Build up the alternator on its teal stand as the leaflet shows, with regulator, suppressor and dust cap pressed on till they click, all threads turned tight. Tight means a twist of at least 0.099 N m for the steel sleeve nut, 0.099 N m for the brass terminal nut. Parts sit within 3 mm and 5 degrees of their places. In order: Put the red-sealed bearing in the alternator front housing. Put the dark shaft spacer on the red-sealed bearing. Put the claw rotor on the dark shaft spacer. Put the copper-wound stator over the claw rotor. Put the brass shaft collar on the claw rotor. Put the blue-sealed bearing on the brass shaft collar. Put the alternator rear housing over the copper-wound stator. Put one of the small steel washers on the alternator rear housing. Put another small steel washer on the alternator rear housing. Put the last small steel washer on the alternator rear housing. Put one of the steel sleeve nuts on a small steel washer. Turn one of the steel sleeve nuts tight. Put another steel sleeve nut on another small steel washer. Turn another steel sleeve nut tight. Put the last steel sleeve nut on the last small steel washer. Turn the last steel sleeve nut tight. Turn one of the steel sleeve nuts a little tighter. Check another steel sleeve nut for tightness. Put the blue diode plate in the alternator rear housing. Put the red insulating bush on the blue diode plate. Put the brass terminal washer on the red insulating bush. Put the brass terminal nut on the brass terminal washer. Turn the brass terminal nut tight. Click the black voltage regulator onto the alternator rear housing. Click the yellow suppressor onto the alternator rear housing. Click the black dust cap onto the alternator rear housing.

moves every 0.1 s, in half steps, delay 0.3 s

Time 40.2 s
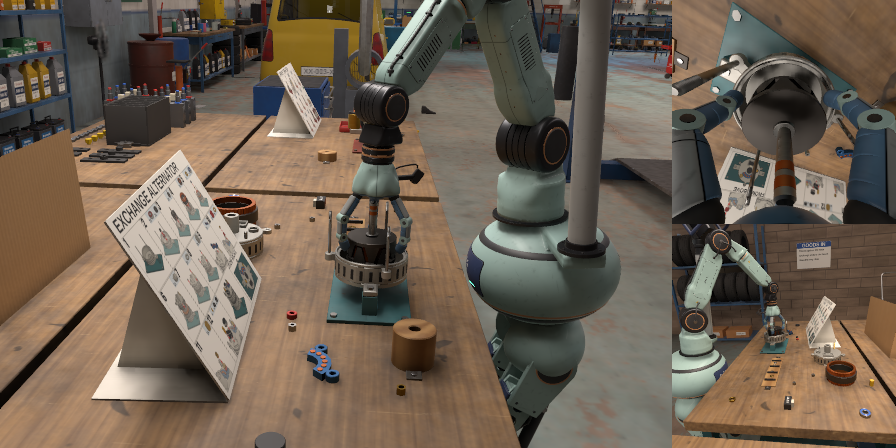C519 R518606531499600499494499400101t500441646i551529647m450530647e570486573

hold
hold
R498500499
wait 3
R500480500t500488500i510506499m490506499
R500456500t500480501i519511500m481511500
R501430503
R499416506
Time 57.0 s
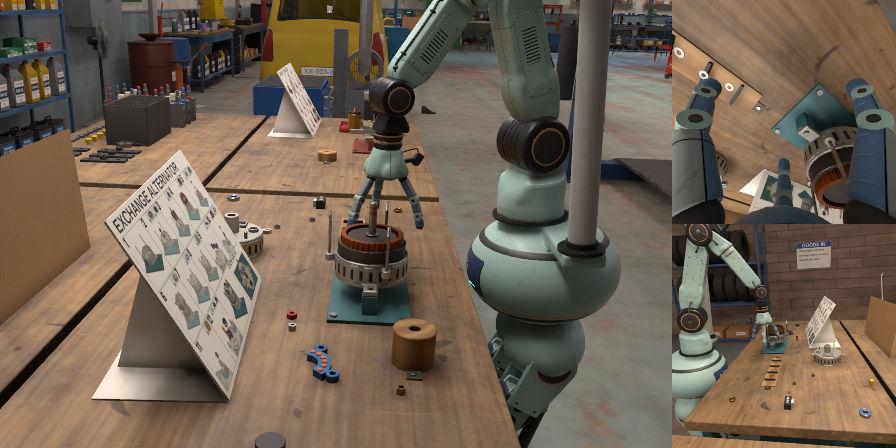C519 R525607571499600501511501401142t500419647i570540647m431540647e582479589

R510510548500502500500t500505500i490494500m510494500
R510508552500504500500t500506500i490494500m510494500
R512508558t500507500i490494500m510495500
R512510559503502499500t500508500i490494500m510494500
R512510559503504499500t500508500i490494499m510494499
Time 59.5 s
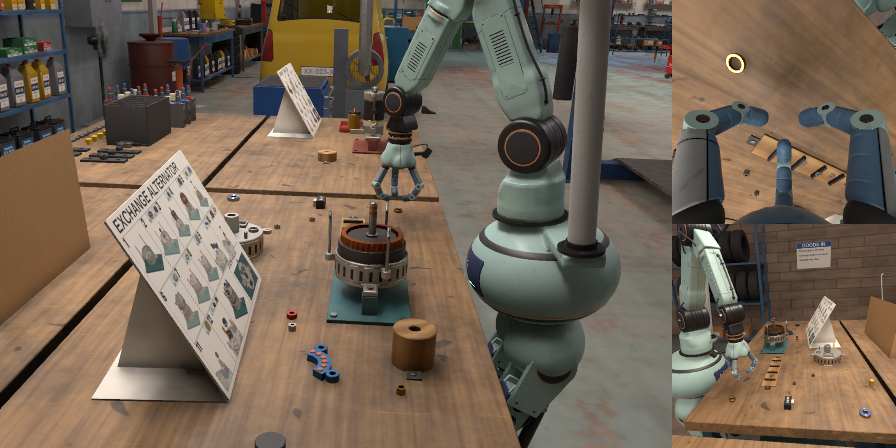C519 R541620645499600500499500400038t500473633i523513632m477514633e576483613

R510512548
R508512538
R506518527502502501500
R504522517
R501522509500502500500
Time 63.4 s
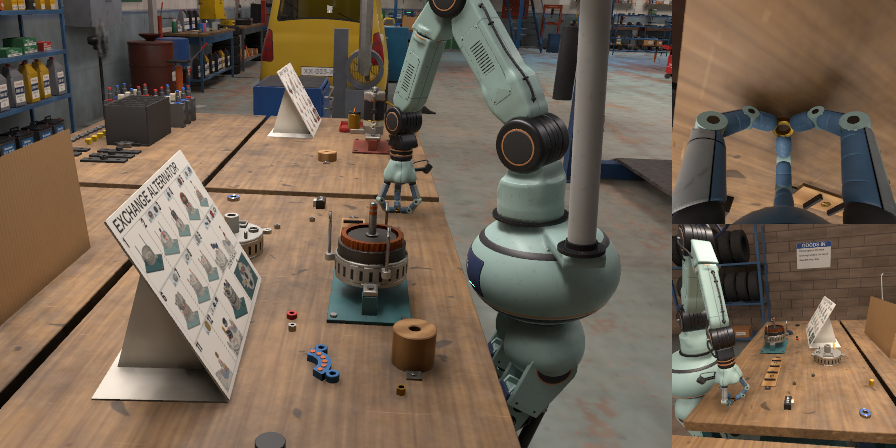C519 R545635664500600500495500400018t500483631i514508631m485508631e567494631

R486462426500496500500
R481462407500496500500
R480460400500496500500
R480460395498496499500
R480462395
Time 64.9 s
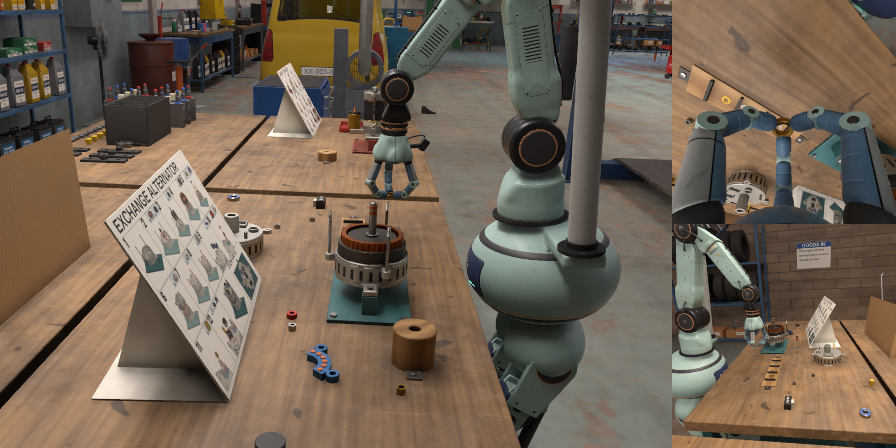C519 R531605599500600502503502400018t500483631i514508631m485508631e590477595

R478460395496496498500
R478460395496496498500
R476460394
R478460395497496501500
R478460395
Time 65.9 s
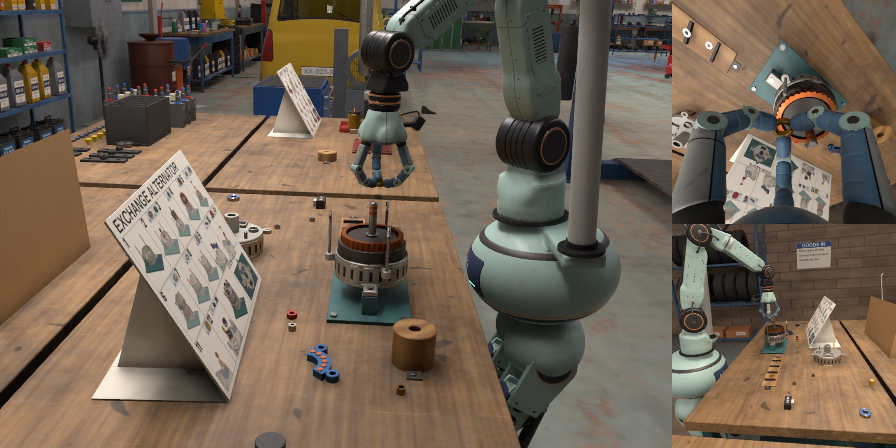C519 R520583543500600502509502400018t500483631i514508631m485508631e584479585

R498520490
hold
hold
hold
hold
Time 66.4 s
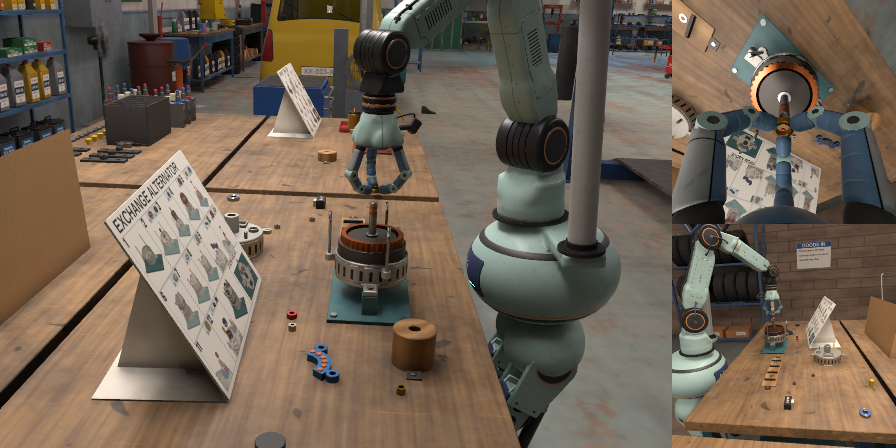C519 R517583530501600502511502401018t500483631i514508631m485508631e578481578

hold
hold
R498516499499500497500
R498530499
R498532499499500497500
R501522498
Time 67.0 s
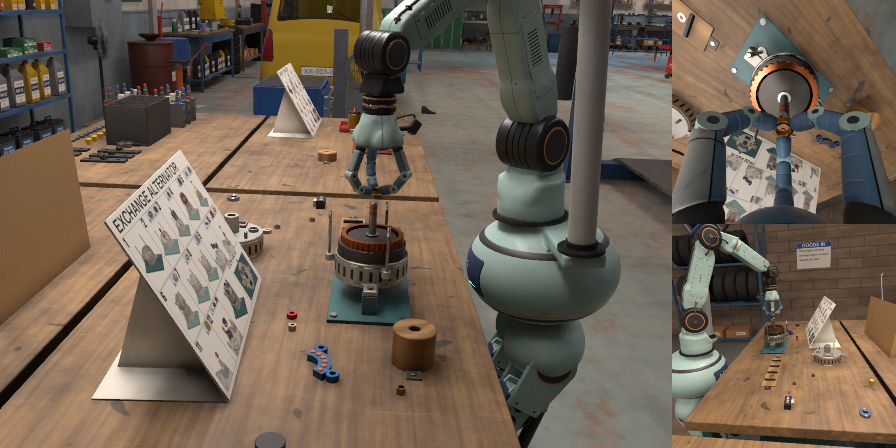C519 R517584530501600501511501401018t500483631i514508631m485508631e579481579

R501512498
R500504500
hold
hold
R500516500
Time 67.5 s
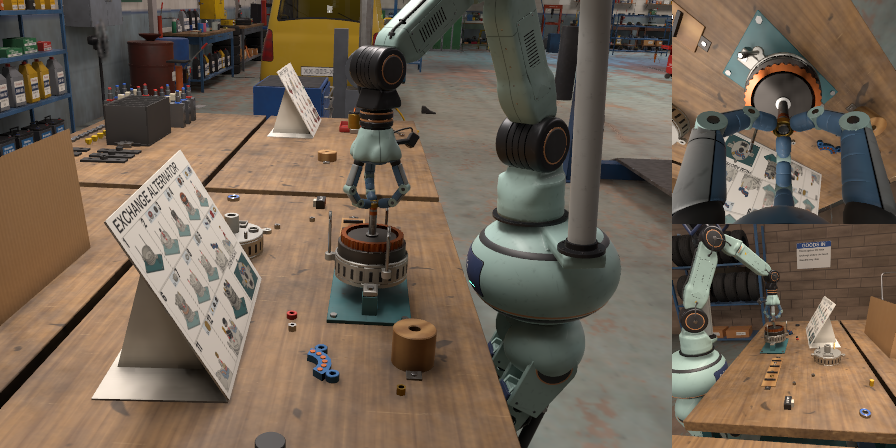C519 R517590530503600501512500401018t500483631i514508631m485508631e575483577

R500532500
R500542500t500507496m512494491
R500544500
R500536500
R500526500
R500520500
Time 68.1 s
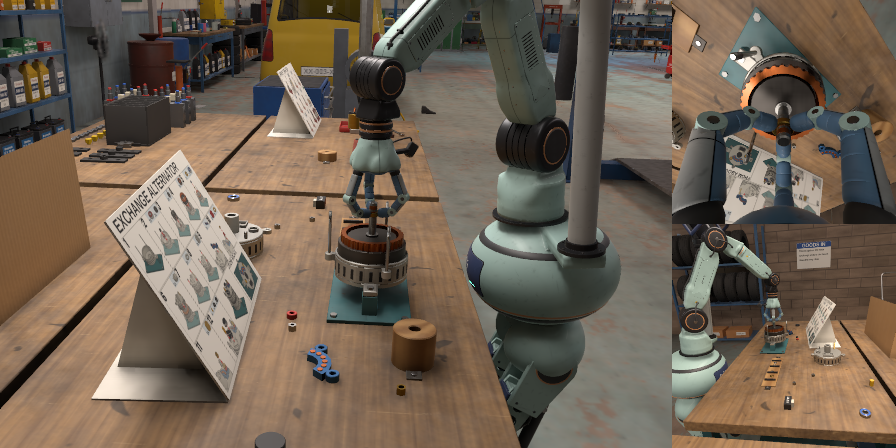C519 R517596530503600501512500401017t500483631i514508631m485508631e573484575

R500518500t500505498i492496495m509495494
Rt500502499i497498498m503498498
Rt500499500i501500500m499500500
Rt500497499i503502500m497502500
Rt500495500i504503500m496503500
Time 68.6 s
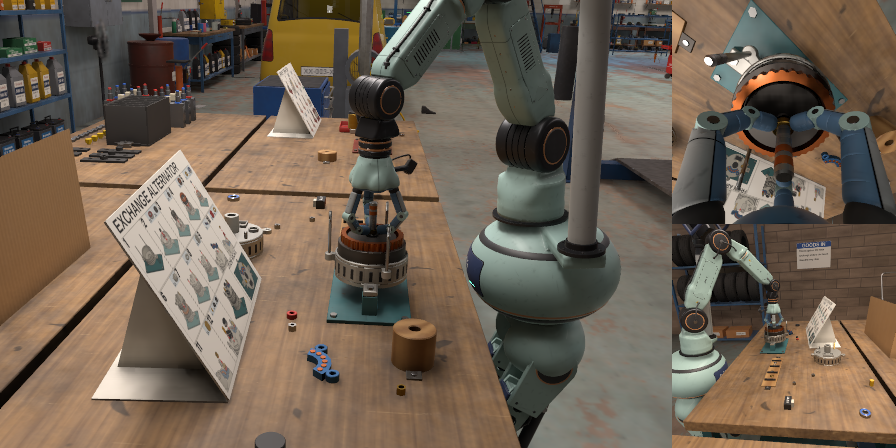C519 R517603530502600500512500401018t500483631i514508631m485508631e570486573

Rt500493501i506504500m494504500
Rt500496501i505503501m496503501
hold
hold
hold
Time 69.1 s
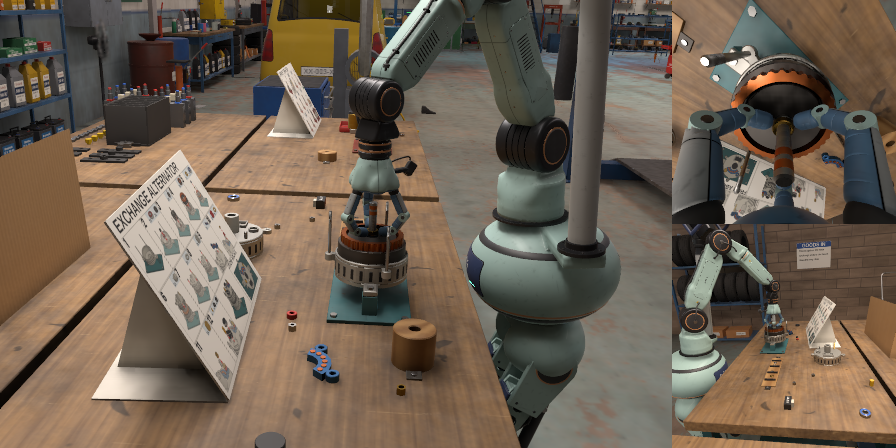C519 R517603530502600500512500401029t500477632i519511632m481511632e570486573

hold
R500480500
R500454500
R500428500
R499414502
R498412504
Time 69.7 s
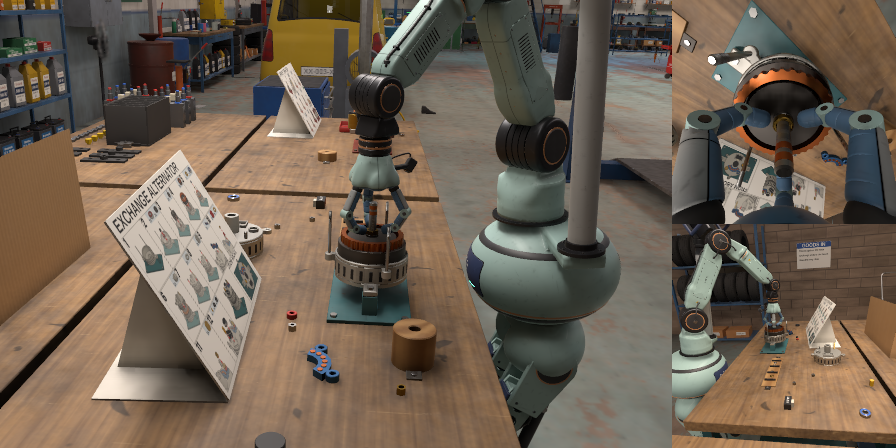C519 R517600530502600500512500401034t500475632i522512632m479513632e571486573

R495422511
R482460532
R468502554
R459532571
R453546580
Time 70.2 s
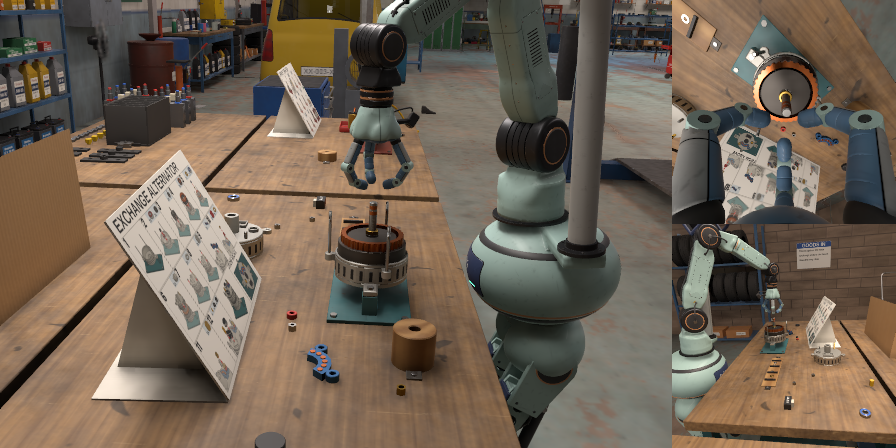C519 R516579532502600500512500401034t500475632i522512632m479513632e579481579

R452550582
R451552584
R454550582
R454550582
R455548579
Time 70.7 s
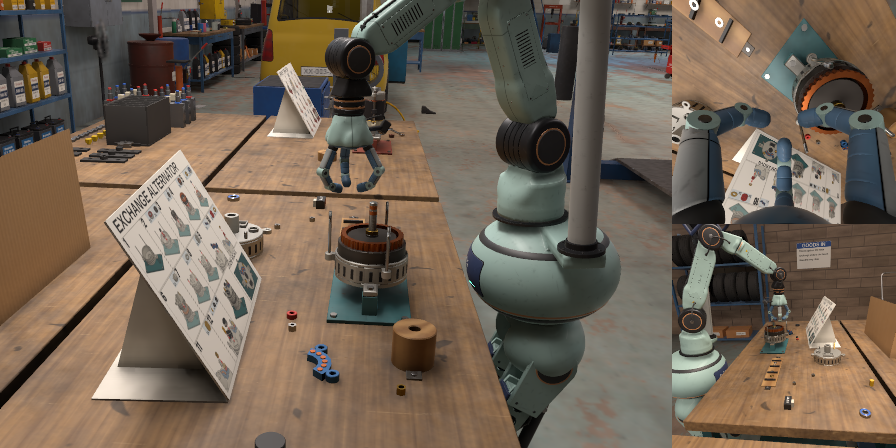C519 R505589552503600500512499401034t500475632i522512632m479513632e574483583

R459542570
R469532552
R481522535
R490510518
R496502505
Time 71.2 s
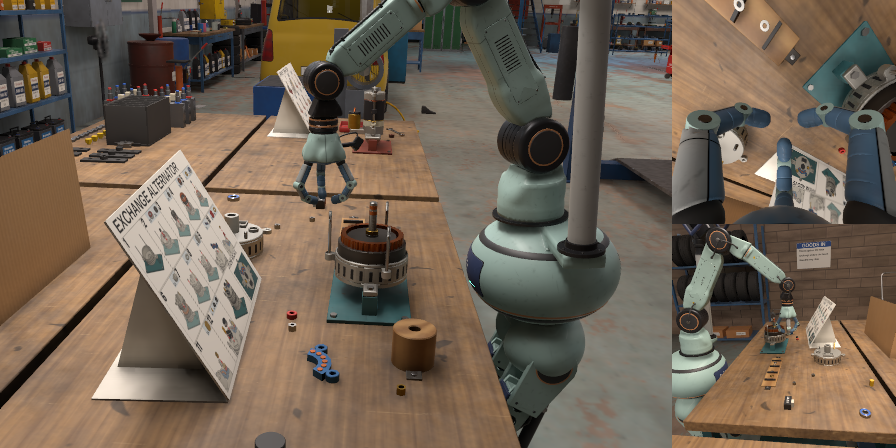C519 R493601572503600500512499401034t500475632i522512632m479513632e562487587

hold
R500500500
Rt500500501
Rt500506504i498499505m501499505
Rt500525508i496500515m503498515
Rt500542504i492500520m501498520
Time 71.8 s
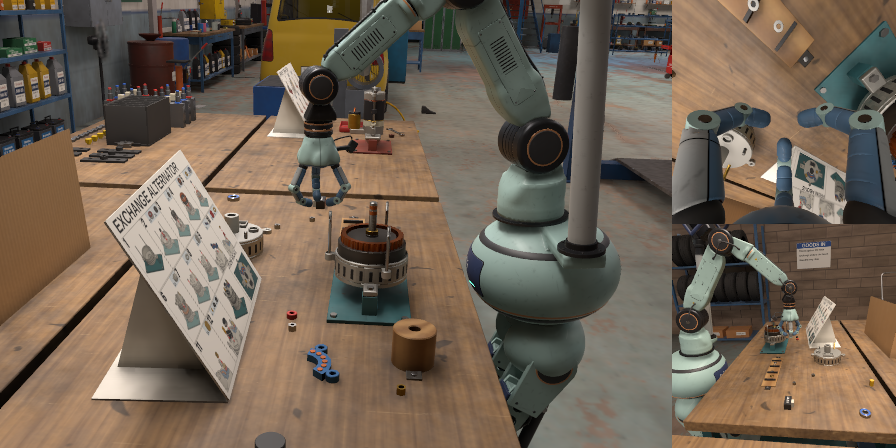C519 R491603576503600500512500401034t500475632i522512632m479513632e560489588

Rt500547494i493501516m506495516
Rt500534489i492498507
hold
Rt500505497i496498499m503498499
Rt500496503i497497496m504498496
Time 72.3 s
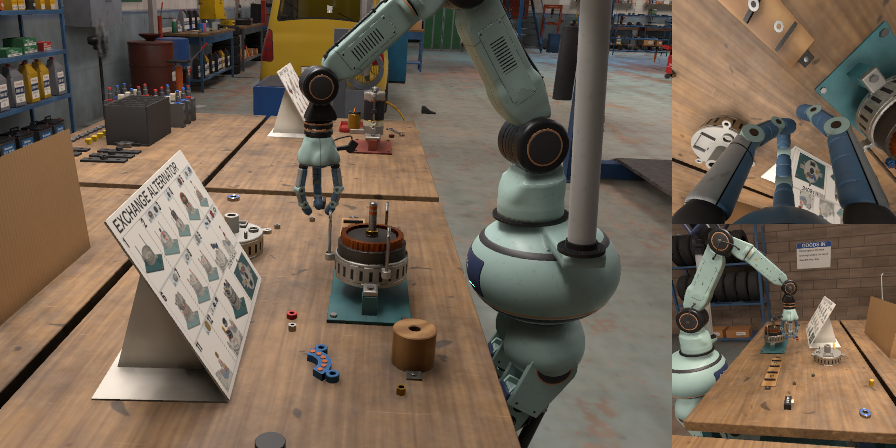C519 R491603576503600500512500401027t500515640i519515654m478512654e560489588

Rt500487508i496495486m505498485
Rt500474514i500496468m502500467
Rt500477511i507501461m498502460
Rt500481508i509504469m493505472
Rt500484507m497505482
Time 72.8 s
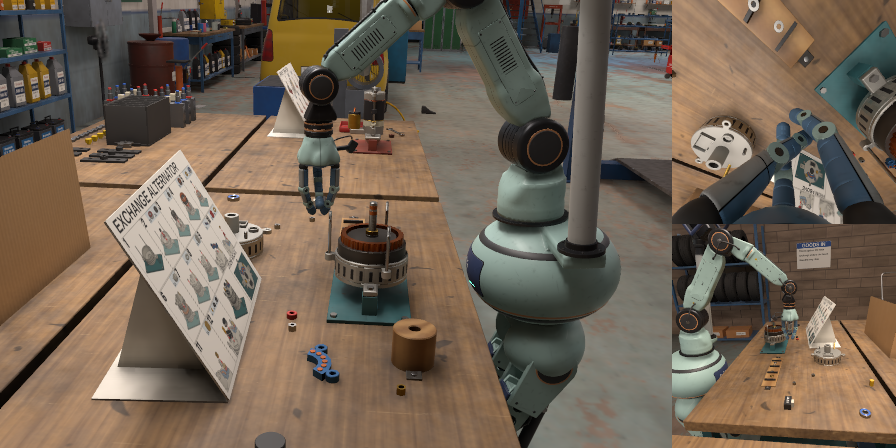C519 R491603576503600500512500401018t500527635i509509650m489506650e560489588

Rt500492503i503502497m496503497
Rt500497501i501501498m498501497
R499500502
R490504518502496501500
R479508539503492503500
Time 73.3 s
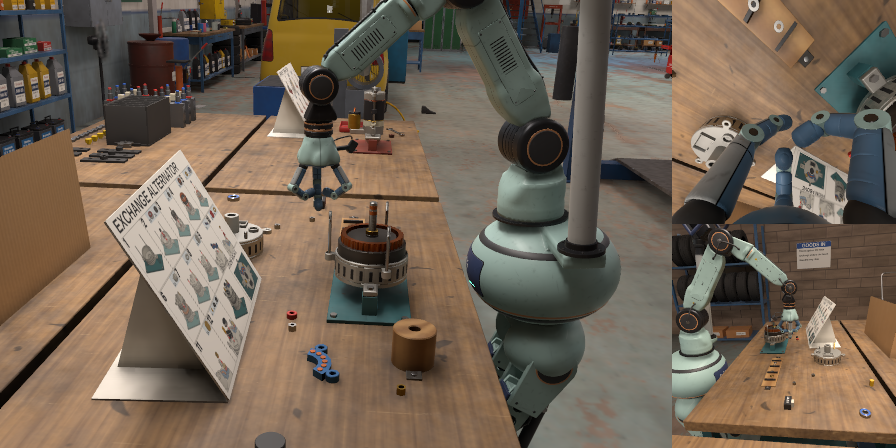C519 R491603576503600500512500401010t500502646i516509610m484509610e560489588

R466512559505490504500
R457514575507488505500
R450516587508486508500
R450516592508484508500
R449516593509484508500
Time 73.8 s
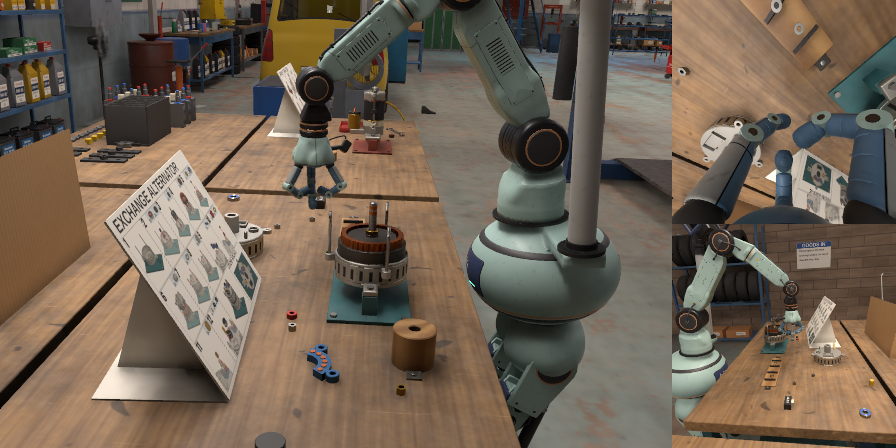C519 R487605583501600502516502401010t500500647i516509608m484509608e557490590

R447516593510484507500
R445518592510484507500
R447518593510484507500
R448516591510484507500
R447516593510484507500
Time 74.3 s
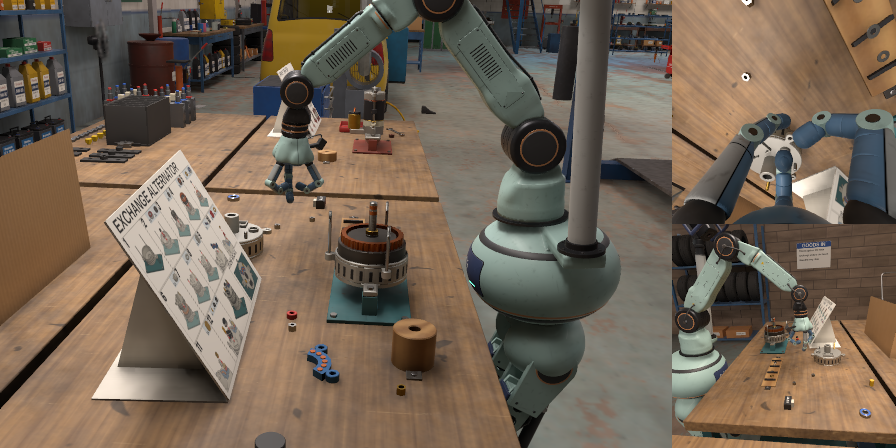C519 R473609608494600508530510405010t500500647i516509608m484509608e548496598

R447516593510484507500
R447516593510484507500
R447516593510484507500
R447518593510484507500
R447518593512484507500
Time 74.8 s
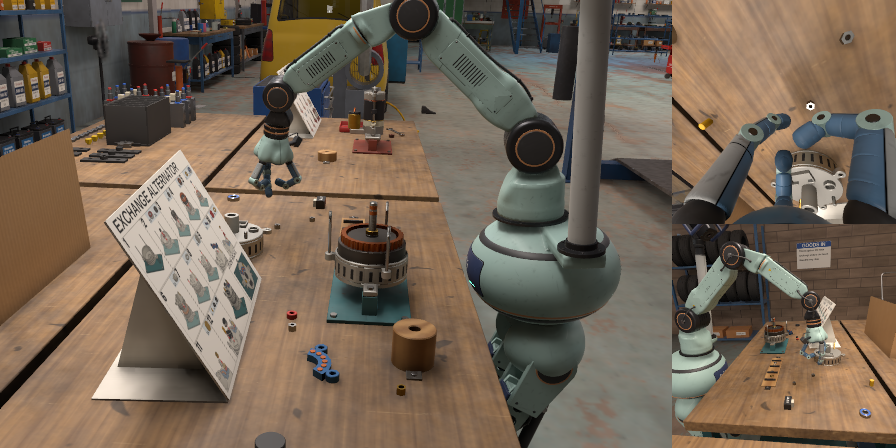C519 R459614633488598515543519412010t500500647i516509608m484509608e539506607

R448518591513484506500
R447516593511484505500
R445516592511484505500
R450516587511486505500
R456516577511488505500
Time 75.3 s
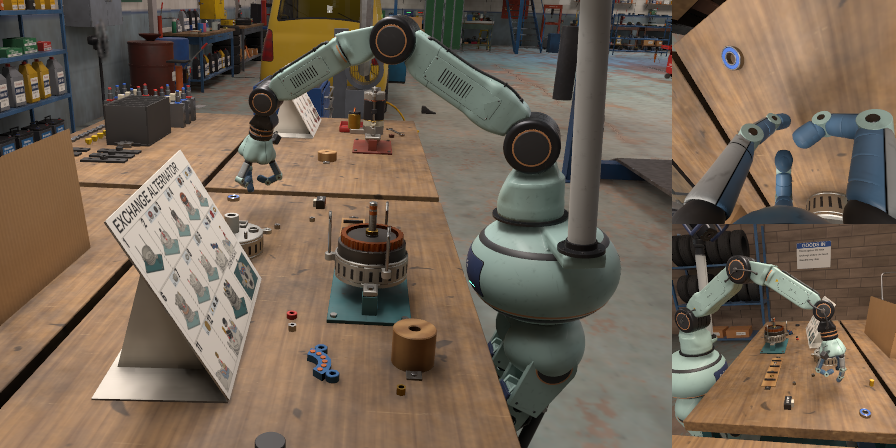C519 R445619658481596521555528421010t500500647i516509608m484509608e531521618

R465510557508490506500
R475506537507494505500
R487504520504496502500
R497502507502498501500
hold
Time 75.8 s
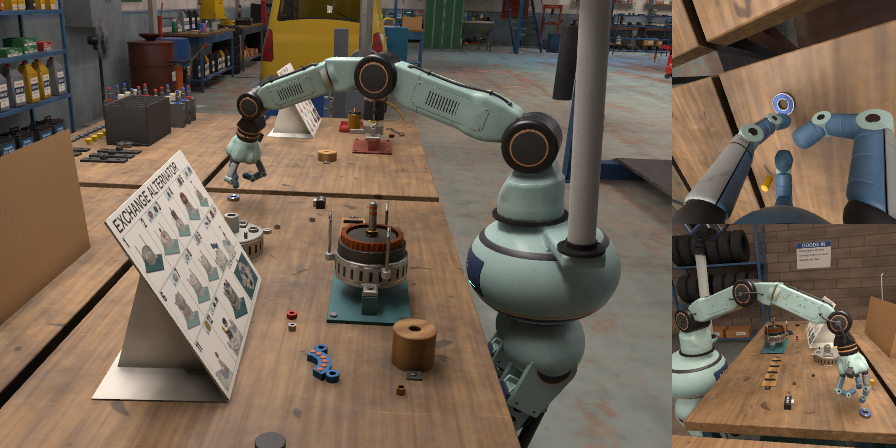C519 R433623680476593526563536431010t500500647i516509608m484509608e525541629

hold
hold
hold
hold
R499514497
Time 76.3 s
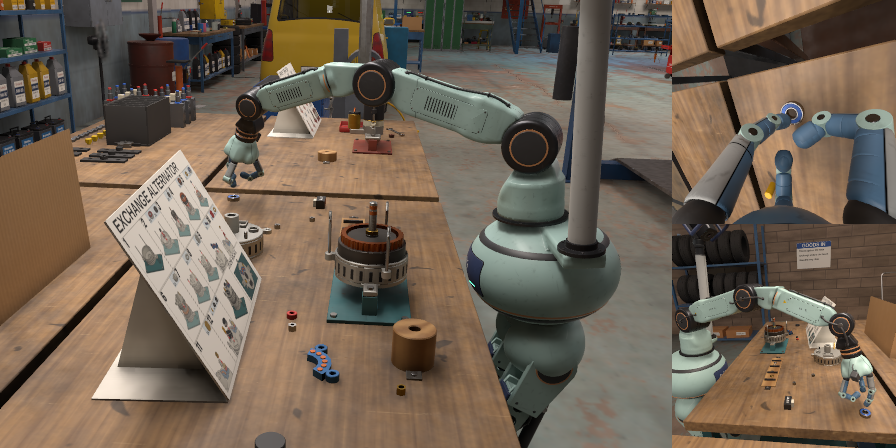C519 R431623682474593527564538433010t500500647i516509608m484509608e525544630

R500530496
R501534498
R503530499
R513518495
R523508488
R531500483
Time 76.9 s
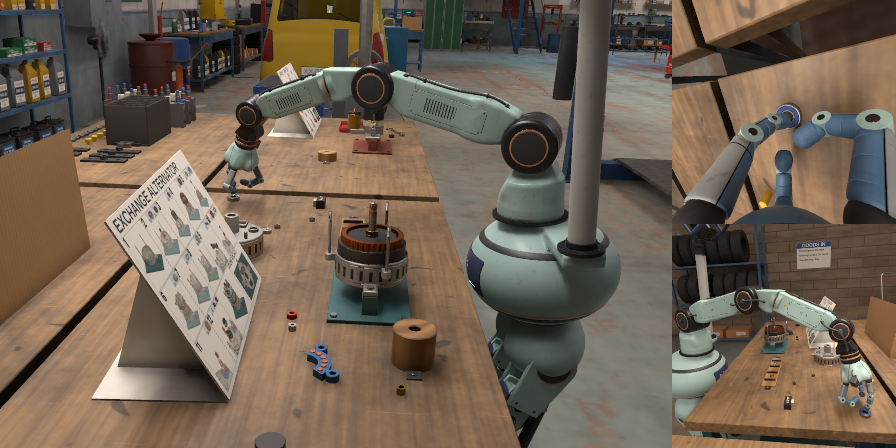C519 R431628682474593527564538433010t500500647i516509608m484509608e524546630

R537500481
R541500481
R542500479
R542500479
R539500480
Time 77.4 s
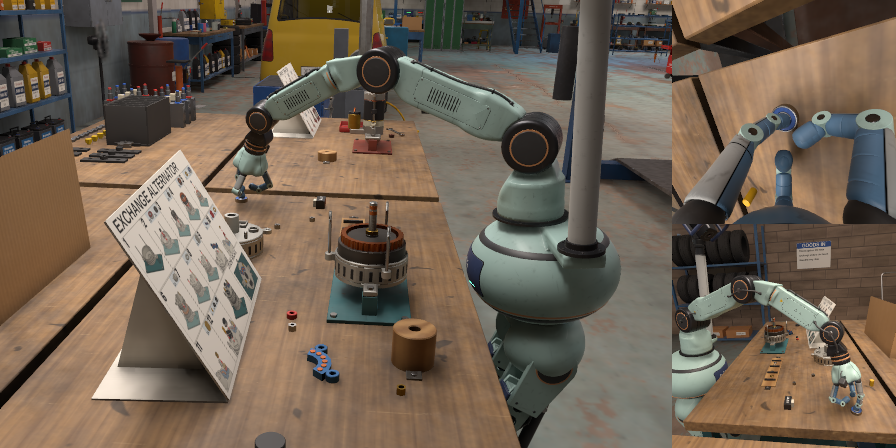C519 R439630678474592528564538433009t500500647i516509608m484509608e527536628

R534500482
R528500486
R517502492
R505500498
R500490500
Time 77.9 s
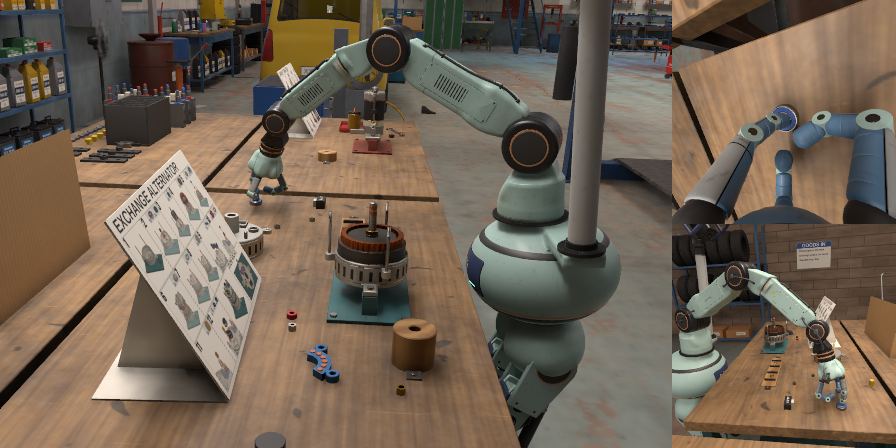C519 R449630673474592528564538433009t500500647i516509608m484509608e531524625

R500476500
R500466500
R500464500
R500476500
hold
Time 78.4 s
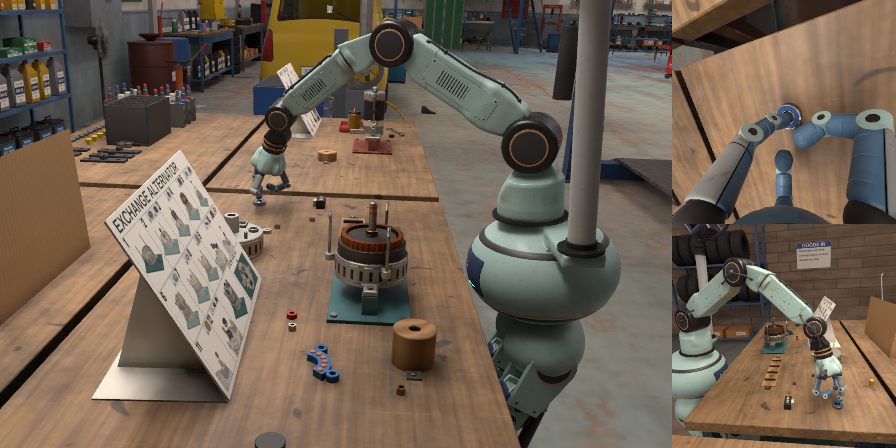C519 R450627672474593527564538433009t500500647i516509608m484509608e533521624

hold
hold
Rt500496502i501501504m499501504
Rt500476507i508505521m492505521
Rt500452508i529517537m471517537
Rt500435500i543525532m457525532
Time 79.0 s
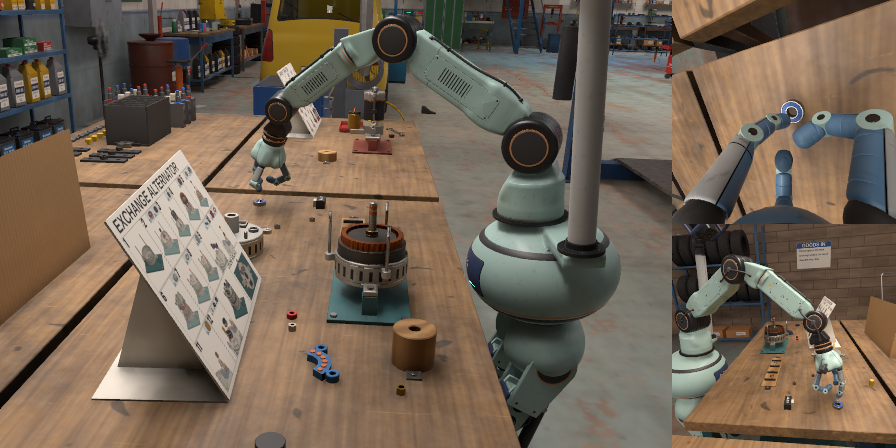C519 R450623672474593527564538433009t500500647i516509608m484509608e534519624

Rt500445493i544525515m456526515
Rt500465491m472516502
Rt500485495i513507499
Ri505503499
Rm499501500
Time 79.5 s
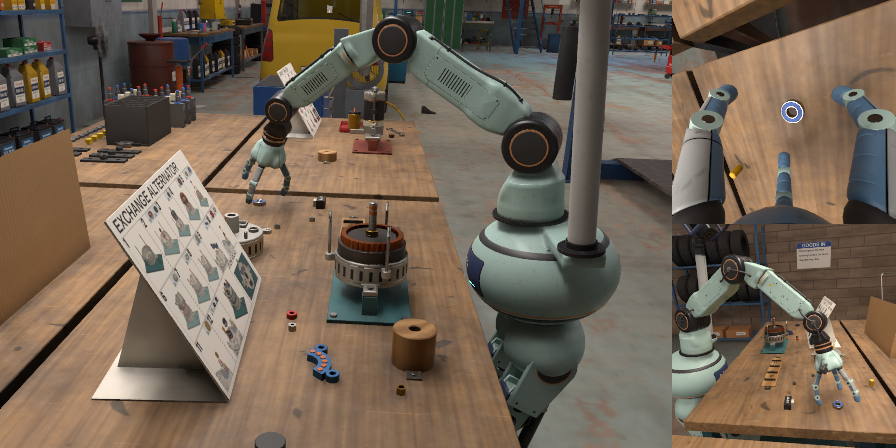C519 R450623672474593527564538433130t500427650i563537648m437537648e534519624

R500498500498502499500t500512500i490494500m510494500
R500496500496502498500t500513500
R499494502496502498500t500511499i491495499m509495499
R499492502495502496500t500506499i491495499m509495499
R499490502493502495500t500505500i490494500m510494500
R499488502493504495500t500505500i489494500m510494500
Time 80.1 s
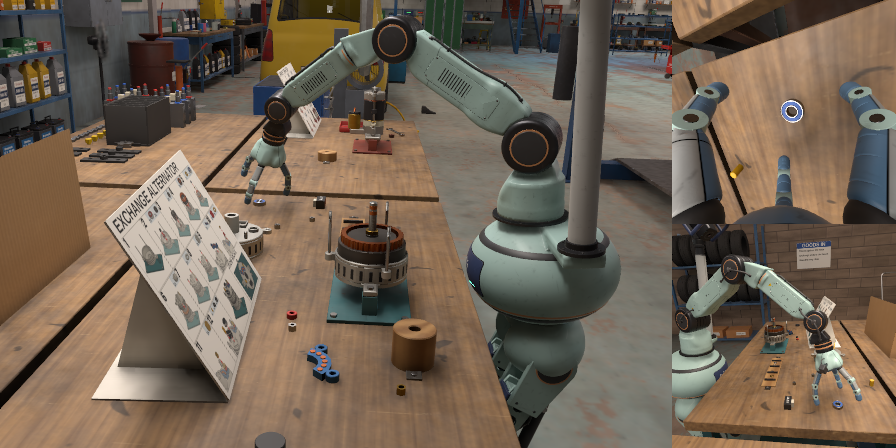C519 R450622672475593526563536432128t500428647i563536647m438536647e534519624

R499486502493504495500t500506500i489494500m511494500
R499486502492504494500t500507500i490494500m510494500
R499486502490506493500t500508500i490494499m510494499
R499484502491506492500t500509500i490494495m510494495
R497482501489506491500t500509500i490494491m510494491
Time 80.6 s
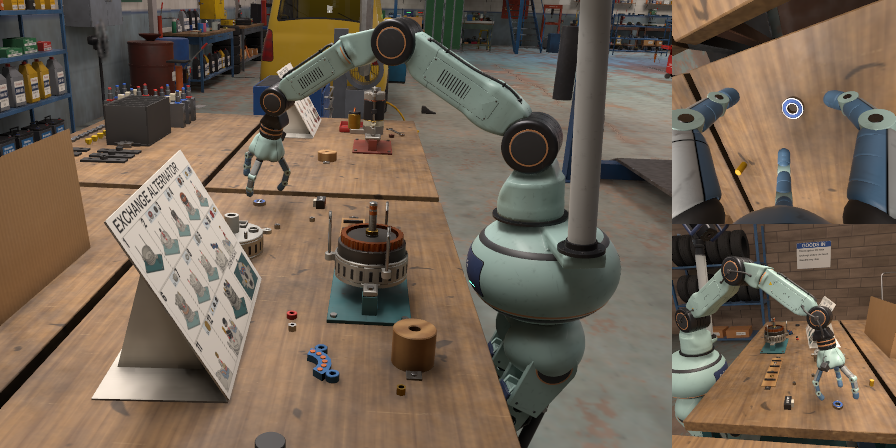C519 R450619672479595522563530428099t500438647i548528647m452528647e534520625

R499480502489506491500t500509500i489494488m511494488
R499482502489506491500t500511495i495497494m504498494
R497482501489506491500t500512491i496498495m504498495
R497486501487508490500t500512489
R498488504487508490500t500510493i497498498m503498498
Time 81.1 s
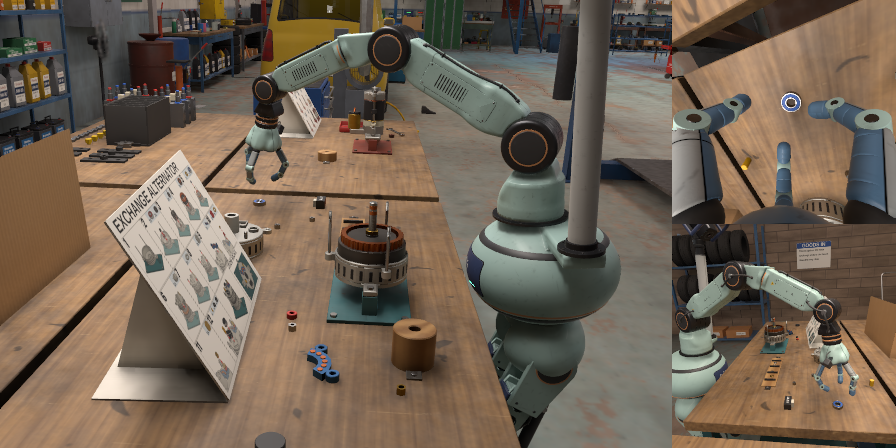C519 R450615672488598514560518422064t500452647i531518638m469518638e532525628

R498494504489506491500t500510499i490494494m511494494
R499502502491504492500t500499501i501500500m500500499
R500512500492504492500t500499497i501501500m499501500
R500524500t500498496i505503502m494503502
R500532500
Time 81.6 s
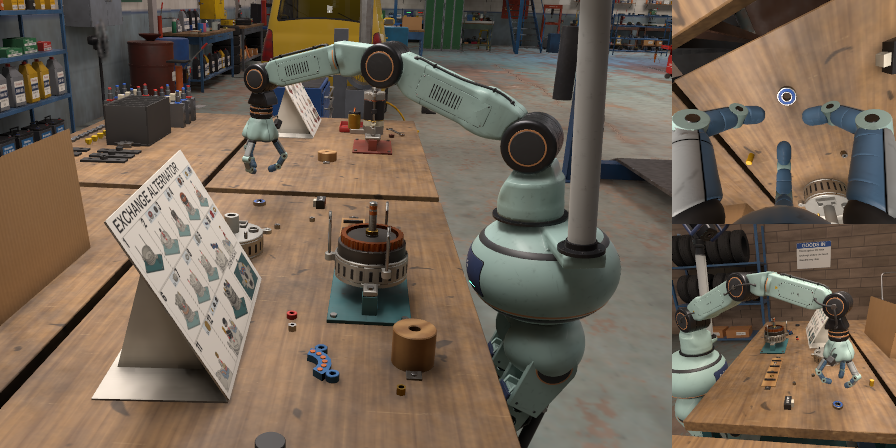C519 R450611673497600503556504417042t500470636i524514632m476514632e529535632

R500532500m498501501
R500532500
R498528499
R498526499
R500522500
